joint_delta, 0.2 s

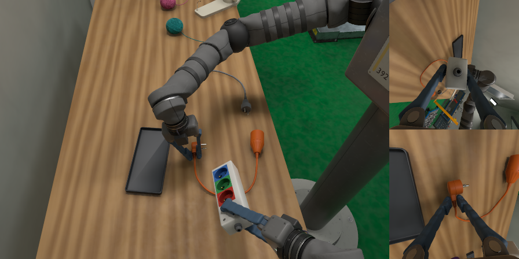R joints 67 28 -69 68 -140 121 105, 581 -181 46, -24 12 -96, -92 30 26, 13. L joints 48 46 -49 104 -105 60 -126, 589 86 184, 32 -78 -53, 36 -42 83, 41. Camera 764 289 845, -22 -56 -80, -92 39 -1

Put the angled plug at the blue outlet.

R514546530562541498445487 L470497520501523469499491
